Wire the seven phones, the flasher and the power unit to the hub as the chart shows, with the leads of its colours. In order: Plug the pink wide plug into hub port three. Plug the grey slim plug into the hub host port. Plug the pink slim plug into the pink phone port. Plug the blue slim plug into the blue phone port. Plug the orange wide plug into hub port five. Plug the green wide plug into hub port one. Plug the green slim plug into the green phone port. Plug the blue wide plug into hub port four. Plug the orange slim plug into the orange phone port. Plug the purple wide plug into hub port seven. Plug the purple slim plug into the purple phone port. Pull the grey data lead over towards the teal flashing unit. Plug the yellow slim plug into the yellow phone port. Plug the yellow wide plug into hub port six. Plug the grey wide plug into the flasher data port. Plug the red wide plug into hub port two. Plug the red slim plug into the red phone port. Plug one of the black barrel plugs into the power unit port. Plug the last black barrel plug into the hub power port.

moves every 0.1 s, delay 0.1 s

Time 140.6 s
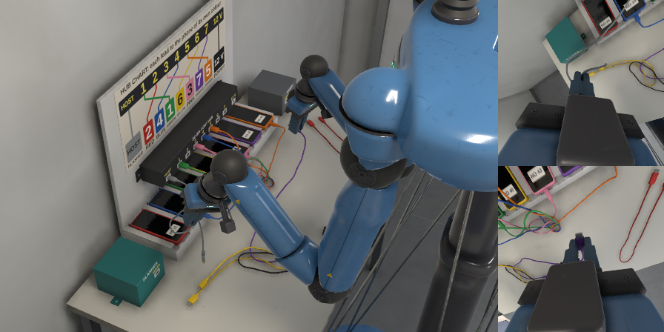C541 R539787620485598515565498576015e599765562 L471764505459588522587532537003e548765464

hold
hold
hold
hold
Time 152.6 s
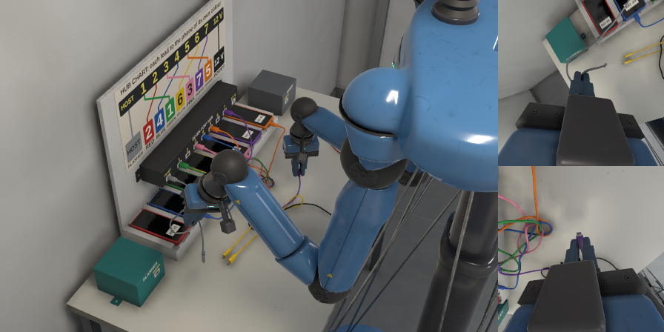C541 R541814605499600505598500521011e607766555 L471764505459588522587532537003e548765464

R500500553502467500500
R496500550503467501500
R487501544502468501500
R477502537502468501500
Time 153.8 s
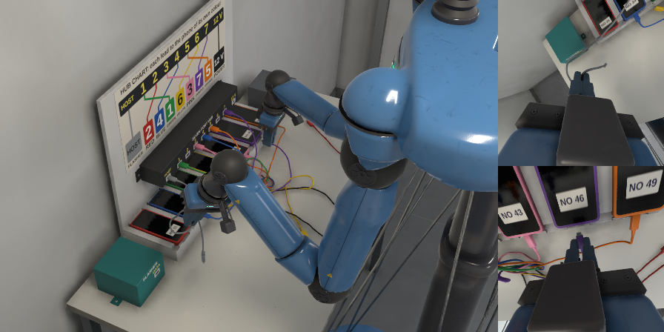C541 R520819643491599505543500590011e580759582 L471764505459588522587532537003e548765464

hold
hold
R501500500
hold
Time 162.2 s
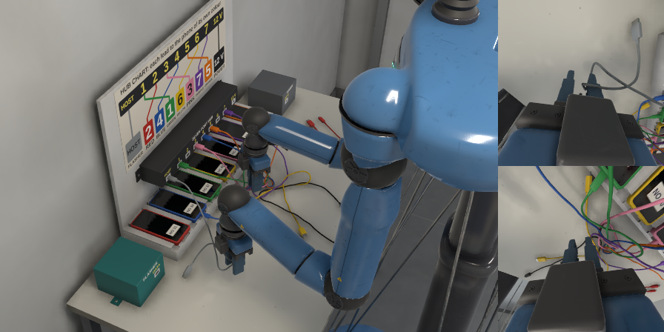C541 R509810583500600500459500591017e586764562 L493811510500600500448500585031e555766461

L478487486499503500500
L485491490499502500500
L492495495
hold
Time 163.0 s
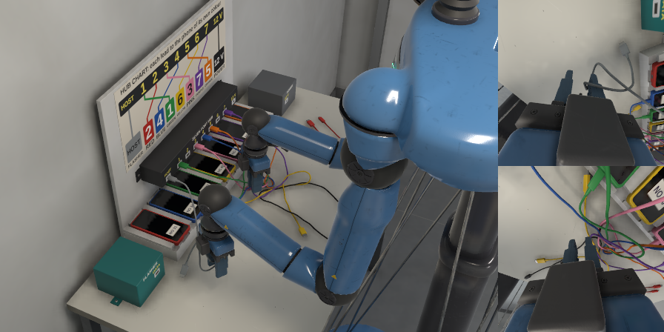C541 R509813584500600500462500592015e586764562 L486807506500600500451500587031e551765463

R499519506500505500500
R500519503500503500500
R499517501
R495512498
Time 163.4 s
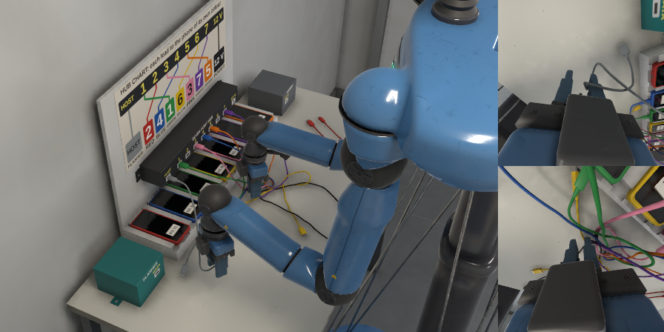C541 R509822586500600499468501595014e585763562 L486807506500600500451500587031e552765463

R491508497
R493509497
R496510499
R498510500
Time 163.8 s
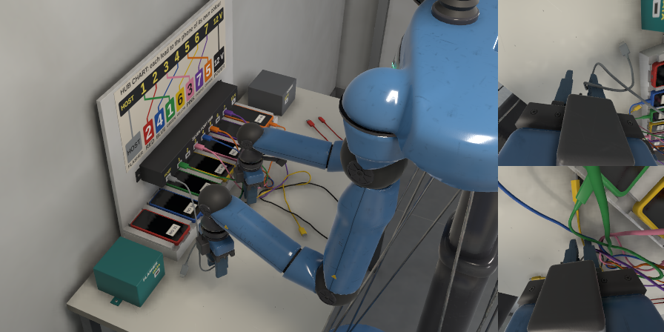C541 R506826585500600500468500595014e582763563 L486807506500600500451500587031e552765463

R499509500
hold
R501501500
R501500500500500500497 L500500500500500500497
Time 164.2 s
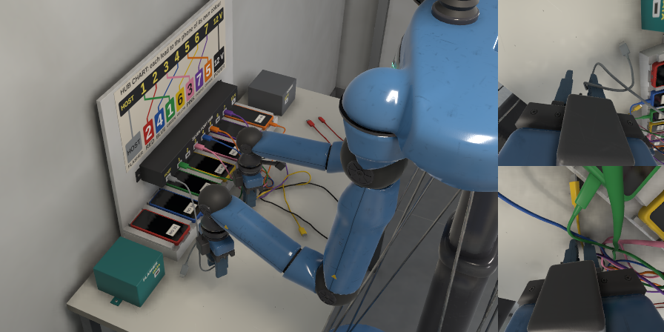C541 R506829585500600500468500595014e582763563 L486807506500600500451500587031e552765463

hold
R500500500
R500500500500500500496 L500499500500500500496
R500500500500500500497
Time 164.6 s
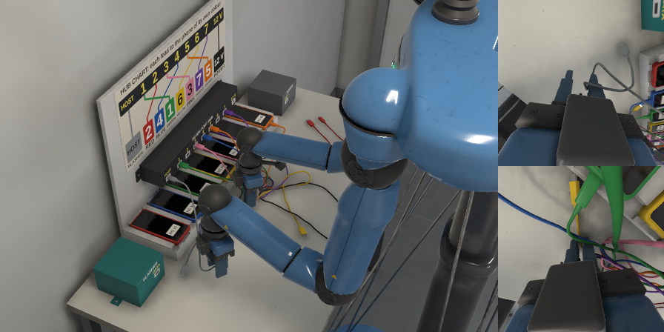C541 R506829585500600500468500595010e582763563 L486807506500600500451500587028e551765463

L500500499500500500497
R500500500500500500497
L500500500500500500497
hold
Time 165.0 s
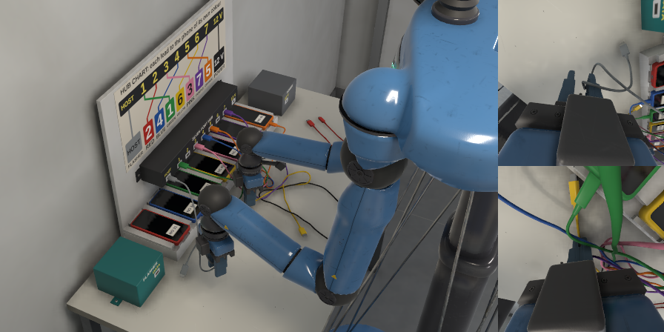C541 R506829585500600500468500595003e582763563 L486807506500600500451500587022e551765463

L500499500500500500497
hold
R500499499500500500508 L500500500500500500497
hold
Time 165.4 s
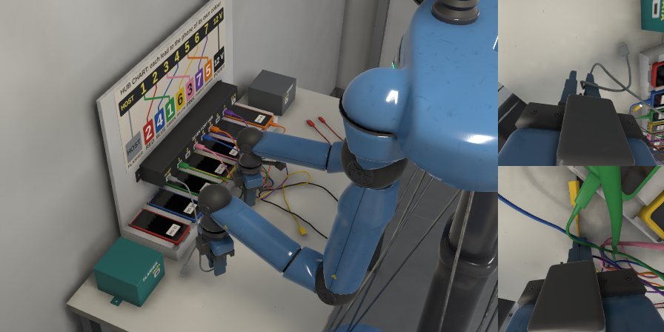C541 R506829585500600500468500595003e582763563 L486807506500600500451500587016e551765463

R500500500 L500500500500500500497
hold
L500499500500500500497
hold
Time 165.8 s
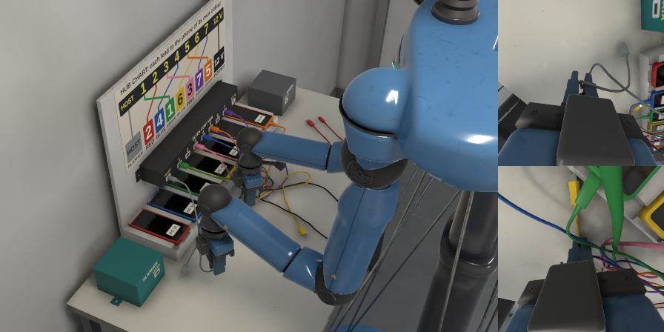C541 R506829585500600500468500595004e582763563 L486807506500600500451500587009e551765463

L500500500500500500497
hold
hold
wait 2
R501497498 L501497499500498500500
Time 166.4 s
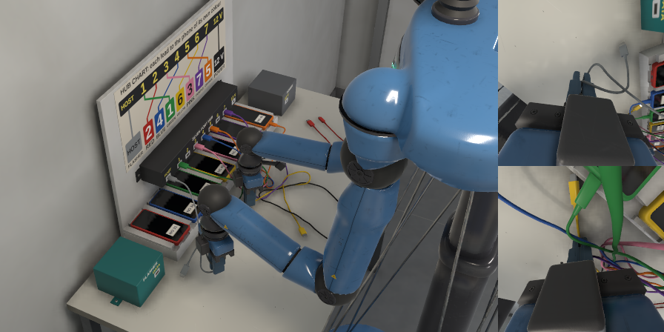C541 R506829585500600500468500595004e582763563 L486807506500600500451500587007e551765463

R503495496 L501493497500495500500
R507494491 L501488495500491500500
R511493486500499500500 L501484494501487501500
R514493480 L501482493503485503500
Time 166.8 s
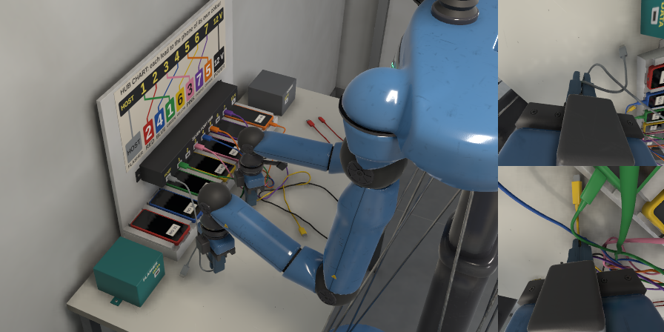C541 R508827582500600500468500595004e586764561 L486803504500600500442500581007e552765463

R517495477 L501481492504484506500
R519498477 L501480492505483507500
R520501477500501500500 L500480493506483507500
R520502478500502500500 L500480493506482507500
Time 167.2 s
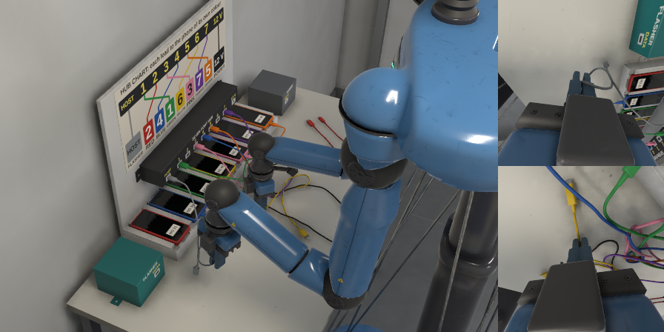C541 R516825572500600500468500595004e596765558 L486795501490599506424489564007e557766460

R520503479500502500500 L500481492507480506500
R517505481500502500500 L501481492508479506500
R514507484500502500500 L502481491508479505500
R510506490499501500500 L502482491506480502500
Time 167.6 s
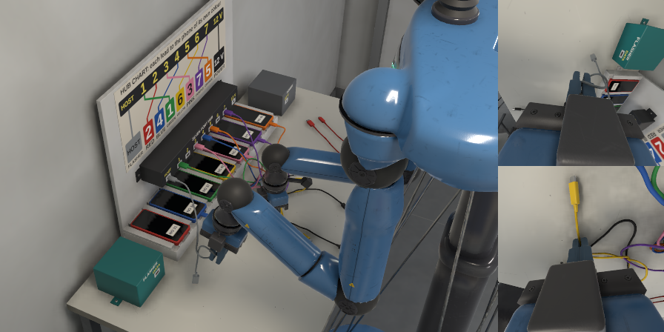C541 R523827564500600501470499596004e603766556 L487787498479597511411477539007e562766457

R505505495499501500524 L502485492504482499500
R501503498 L501488494503486499500
R500501500500500500500 L501493496502491499500
L501497498
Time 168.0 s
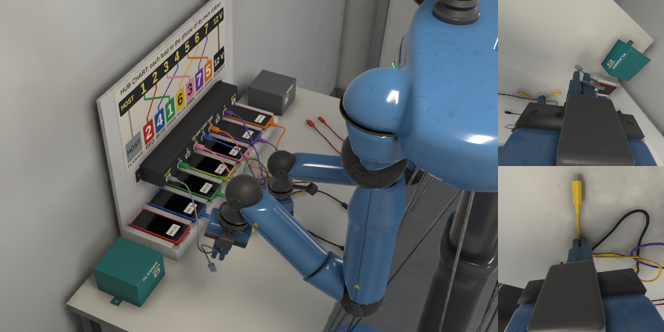C541 R526829561500600500472500596004e606766556 L488780494475596512404474510007e563766457

hold
R500495500
R498490500
R493485501500501500500
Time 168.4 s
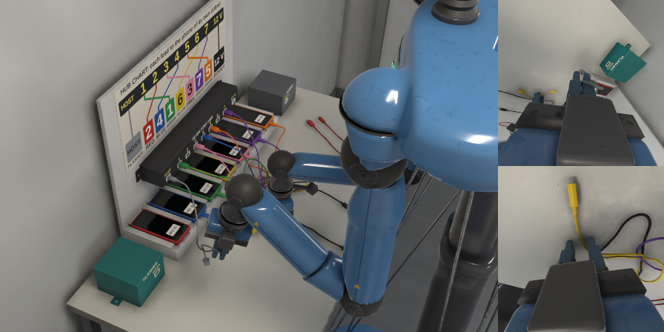C541 R526828561500600500472500596028e605766556 L488779494475596512404474509007e563766457

R489479501500503500500
R484476501500506500500
R481476501500507500500
R484481501500506500500
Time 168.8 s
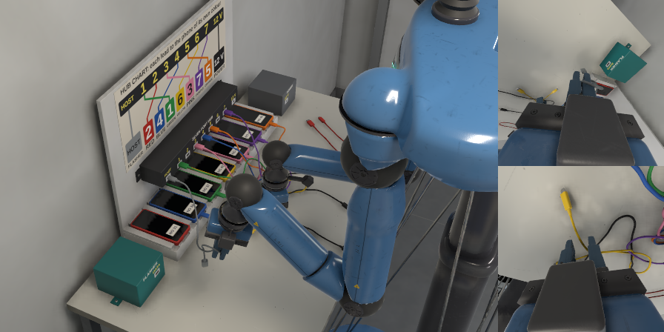C541 R520818562499600500478500598028e599766557 L488780494475596512404474509007e563766457

R489487501500505500500
R494494501
hold
R501500500
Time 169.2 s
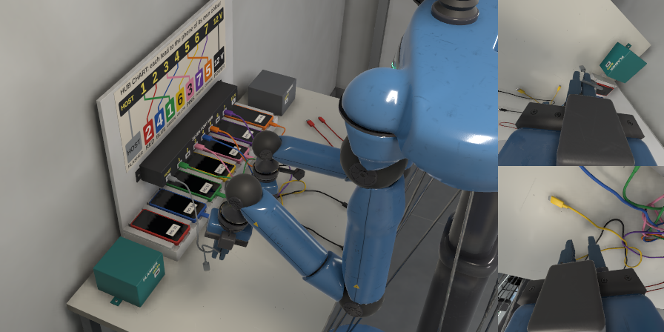C541 R516814562500600500484500599028e595765557 L488780494475596512404474509007e563766457

hold
hold
hold
R496500497500495500500 L501502502501499502500
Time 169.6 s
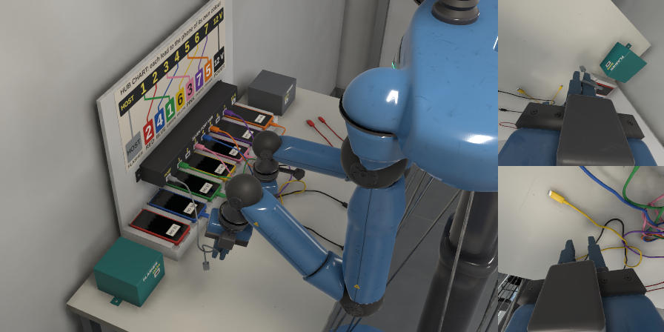C541 R516814562500600500484500599028e595765557 L488780494475596512404474509007e563766457

R492500494500489500500 L504506504502499503500
R486501490500481500500 L509511506500500499500
R481501487500474500500 L513516507498500494500
R477502484500469500500 L514519508496500492500
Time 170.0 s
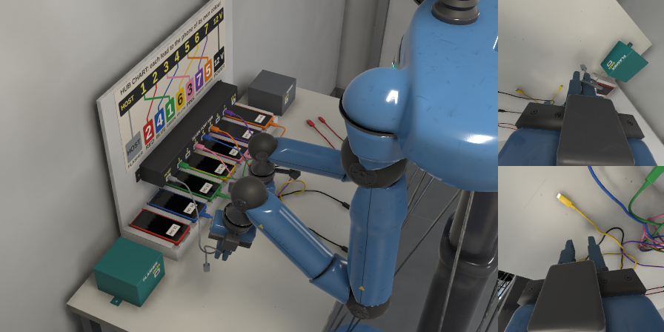C541 R511814559500600500462500592028e589764557 L491783496476596512404474508007e566765454

R475502483500467500500 L515520509496500491500
R476502484500468500500 L515520509496500491500
R479502485500471500500 L514520508496500492500
R485501489500478500500 L508519505498500494500
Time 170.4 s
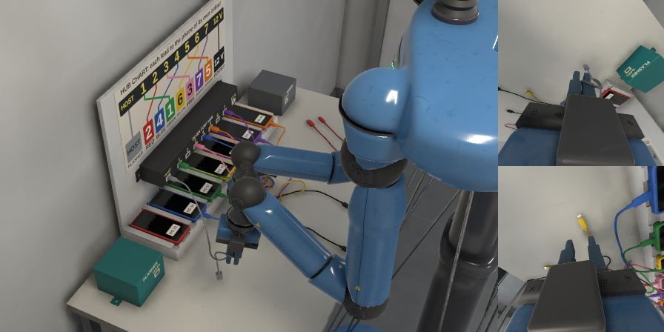C541 R501815552500600500423500564028e579762555 L497793500488599506401488509007e564765455

R491500493500486501500 L502519501498501495500
R496500497499494501500 L496519496497500494500
L492519493496500494500
R499500501500500500500 L489519493497500496500
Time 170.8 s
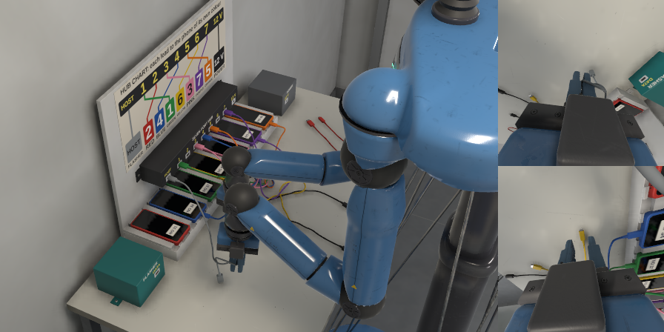C541 R497815549500600500413500548028e577761554 L497802500498600502400498510007e562766457

R500500500 L488520493
L488519493
L488519493
L489518494
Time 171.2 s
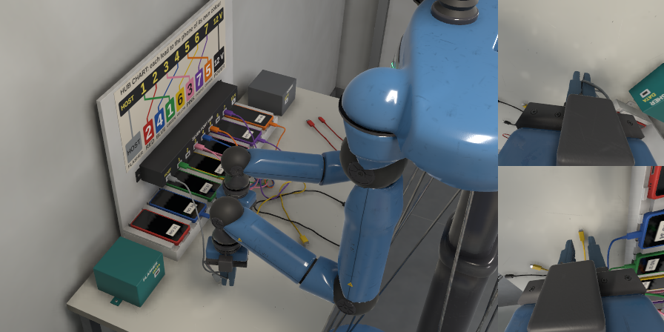C541 R497815549500600500412500548028e577761554 L492810497500600500400500510007e560766458

L489518495
L489517496
L490516497
L490516498
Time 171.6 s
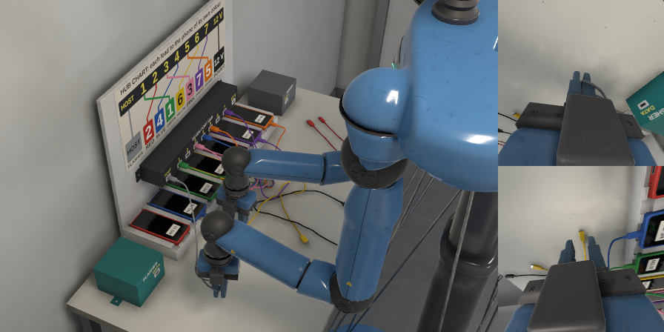C541 R497815549500600500413500548028e577761554 L487819494500600500400500510007e558766459

R500499500 L489516497
L490515497
L492514498
L493510498
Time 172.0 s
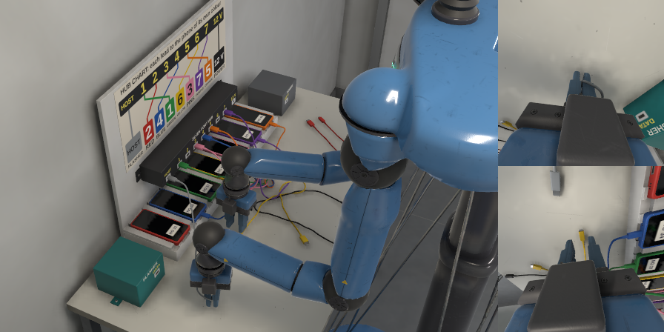C541 R497815549500600500413500548028e577761554 L482826493500600500400500510007e555766461

L495506499
hold
L500501500
hold
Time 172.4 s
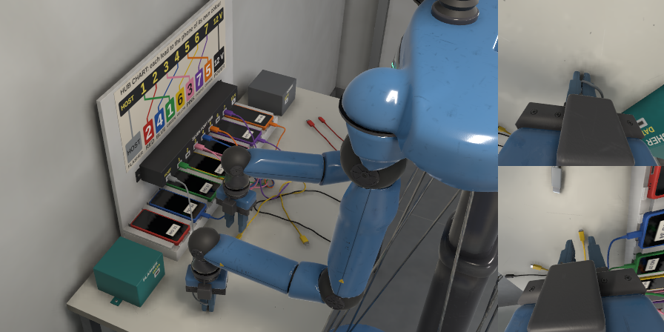C541 R497815549500600500413500548028e577761554 L480828493500600500400500510007e554766461

hold
R501505502 L501499500500500500519
R502511504
R503519506500501500500 L500500500
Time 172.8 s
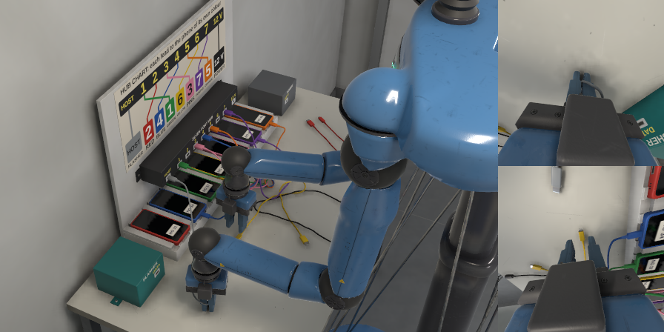C541 R497817550500600500413500548028e577761555 L481828493500600500400500510007e554766461

R504523508
R503522506 L500498501
R502518503 L500496503
R501513501 L500493504
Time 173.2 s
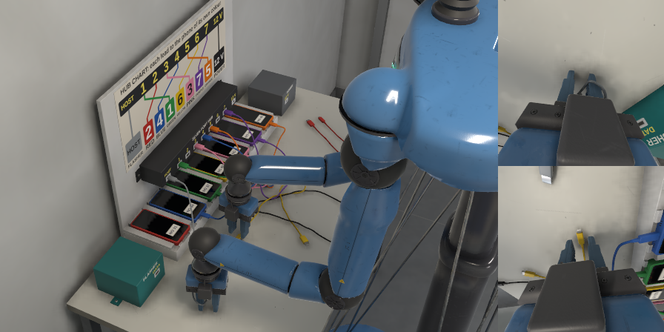C541 R498826552500600500413500549028e578762555 L481828493500600500400500510026e554766461

R500508500500500500472 L500489505
L500486505
L500483505
L500480504
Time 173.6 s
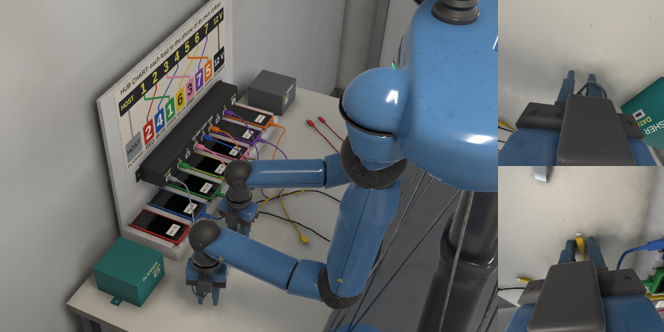C541 R498830552500600500413500549028e578762555 L481823495500600500400500510026e553766462

L501478503500501500500
L502474502500502500500
L503471501500502500500
L502476500500502500500
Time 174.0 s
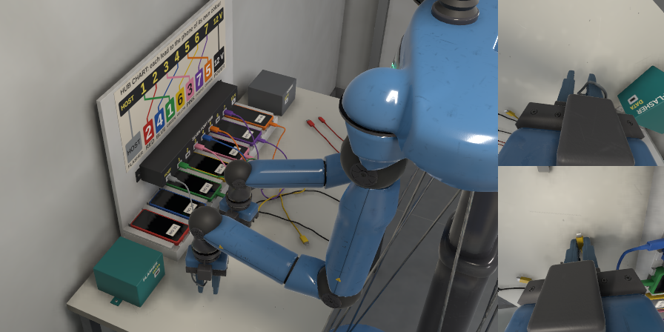C541 R498829552500600500413500549011e578762555 L481812497500600500401500512026e552766462

L501484500
L501492500
hold
hold
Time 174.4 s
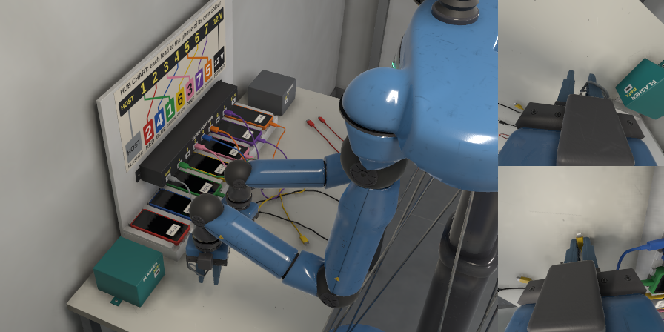C541 R498829552500600500413500549011e578762555 L482806497500600500401500513026e552766462

hold
R500495500 L500505499
R501489501500501500500 L500511498
R502480503500504500500 L499519496500499500500
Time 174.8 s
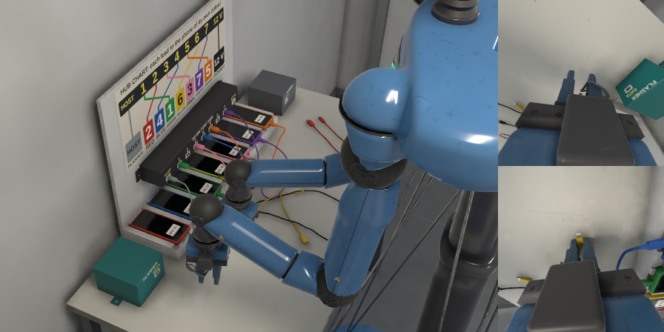C541 R498828552500600500413500549011e578762555 L482808497500600500401500513026e552766462

R504473507500508500500 L499524495
R506469515500516500500 L499527495500499500500
R508468523500524499500 L499527496500498500500
R508472530500530499500 L499526498
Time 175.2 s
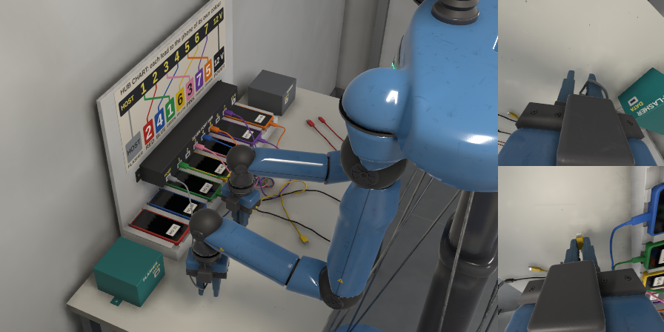C541 R500817556499600500421499561011e580762556 L481817495500600500401500512026e553766461

R507479535500533500500 L500523501
R505484538500534500500 L501517505
R504487539500535499500 L501511508
R501490540501535499500 L501505511
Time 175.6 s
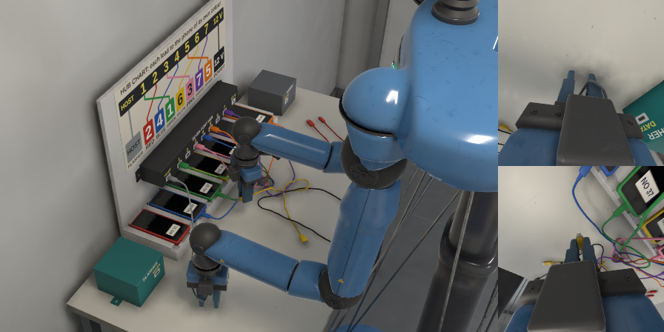C541 R503807573499600499466500594011e581762561 L481828496500600500401500510026e553766461

R498494541501534500500 L502501513
R495499542500533500500 L502500513
R492503541500532500500 L502500513
R492508534501526500500 L502500513
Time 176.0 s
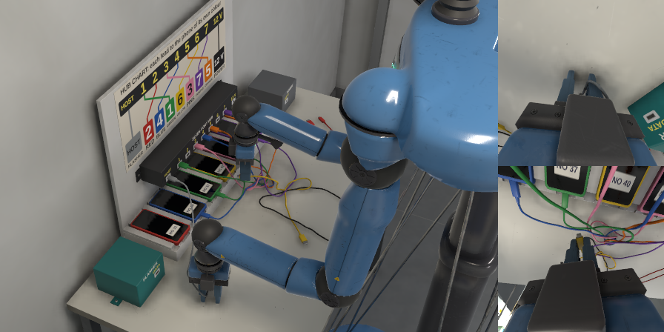C541 R502805592500600499518501598011e575760567 L482829501500600500401500510026e552765463

R494512526501520500500 L502500513
R497517515501512500500 L501499510
R499522506 L501499506
R501522501500501501500
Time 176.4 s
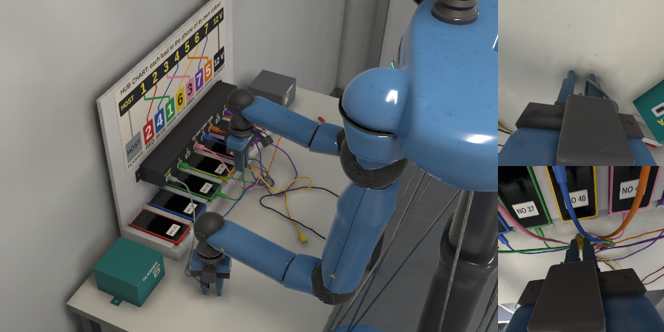C541 R499812602500600500543500590011e573759570 L482829506500600500401500510026e550765464

R502518499
R503513499
R502508500
hold
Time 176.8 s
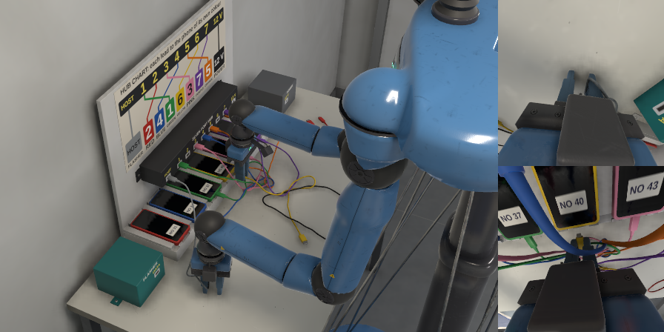C541 R500818602500600500544500590011e574759570 L483829506500600500401500510026e550765464

hold
hold
hold
hold
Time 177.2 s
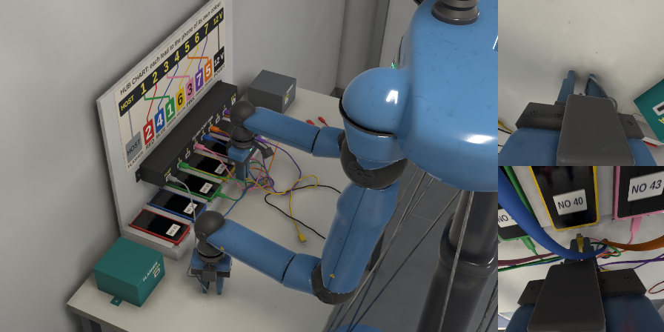C541 R500819602500600500543500590011e574759570 L483829506500600500401500510026e550765464

hold
hold
hold
hold
hold
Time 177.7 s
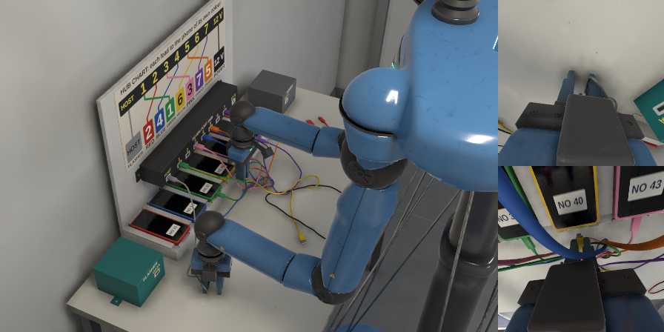C541 R500819602500600500543500590011e574759570 L483829506500600500401500510026e550765464

R497500501
R494500502
R492499503
R491499504
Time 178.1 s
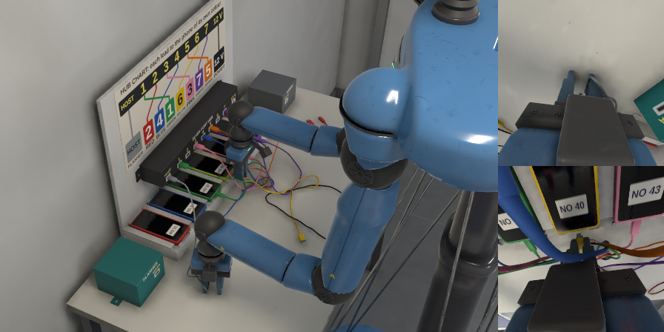C541 R498819603500600500543500590011e572758571 L483829506500600500401500510026e550765464

R491500504
R492500504
L500500501
hold
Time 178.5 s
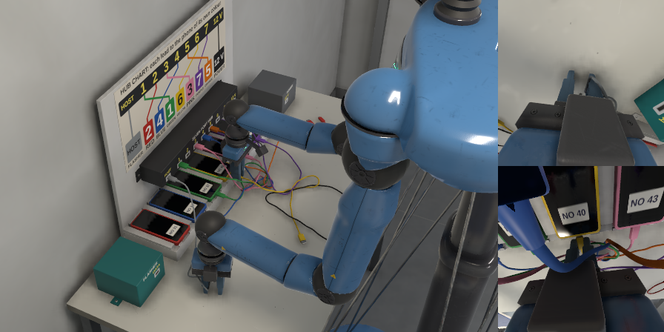C541 R497819603501600499543500590011e569757572 L483829506500600500401500510026e550765464

hold
hold
R492501504502500503500
R490501505
